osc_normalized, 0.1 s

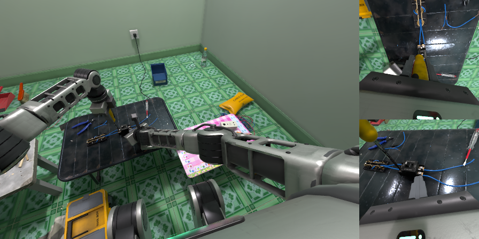R 568 120 301, 67 43 -60, 54 -84 0, 0. L 579 180 414, 1 0 -100, 99 -17 1, 27. Base. Head -15 50. Camera 114 -19 889, 62 -16 -77, -25 -97 0

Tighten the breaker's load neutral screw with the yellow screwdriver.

[0.000, 0.000, 0.000, 0.000, 0.000, 0.000, 1.00, -0.002, -0.006, -0.007, 0.000, 0.000, 0.000, 1.00, 0.000, 0.000, 0.000, 0.000, 0.000]
